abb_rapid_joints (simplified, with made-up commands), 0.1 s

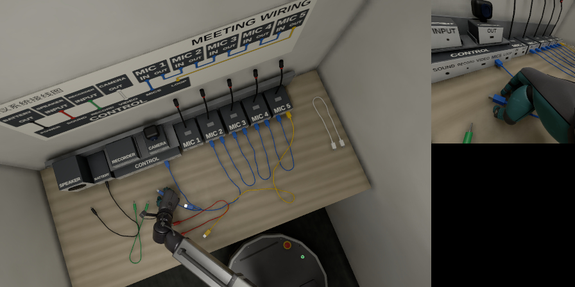R joints -32 70 199 -46 -53 122, 738 311 18, 38 27 -88, 54 -84 -3, 13, tips 15 25 122, 15 70 123, 6 36 87, -9 32 78, -18 32 70. Torso joints 699. Base. Camera 611 104 1404, 17 -7 -98, -42 -91 0
MoveAbsJ [-32.3,70.4,199.0,-46.2,-53.2,122.4], v10, fine, tool0;
g_MoveTo 13.2;
Set_thumb [14.9,25.0,122.0];
Set_index [14.8,70.1,122.6];
Set_middle [6.2,36.3,86.7];
Set_ring [-9.0,31.5,78.4];
Set_little [-18.3,32.3,70.0];
Set_torso [698.9];
Set_base [0.0,0.0,0.0];

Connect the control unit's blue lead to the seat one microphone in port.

MoveAbsJ [-32.2,70.1,199.8,-46.3,-53.0,122.6], v40, fine, tool0;
g_MoveTo 12.7;
Set_thumb [14.5,25.3,122.2];
Set_index [14.5,70.5,122.5];
Set_middle [6.1,36.4,86.7];
Set_ring [-8.9,31.1,77.3];
Set_little [-17.8,32.2,70.2];
